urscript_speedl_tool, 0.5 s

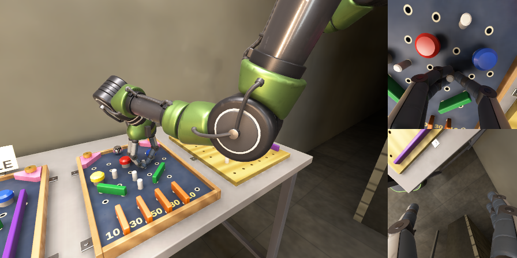R 421 151 837, 0 100 0, -5 0 100, 126, tips 0 -75 146, 12 74 147, -12 74 147. L -160 312 510, -3 100 -1, 73 3 68, 1, tips 0 10 146, 12 -8 147, -12 -9 146. Base. Camera 336, 0 36 93, 100 0 0

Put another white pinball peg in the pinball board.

speedl(in_tool([0.000, 0.000, 0.000, 0.00, 0.00, 0.00]), a=5) # right
rq_move(0) # right
set_thumb([0.000, 0.000, 0.000]) # right
set_index([0.000, 0.000, 0.000]) # right
set_middle([0.000, 0.000, 0.000]) # right
speedl(in_tool([0.000, 0.000, -0.002, 0.00, 0.00, 0.00]), a=5) # left
rq_move(221) # left
set_thumb([0.000, 0.023, 0.002]) # left
set_index([0.000, -0.026, 0.002]) # left
set_middle([0.000, -0.024, 0.002]) # left
set_base([0.000, 0.000, 0.000])
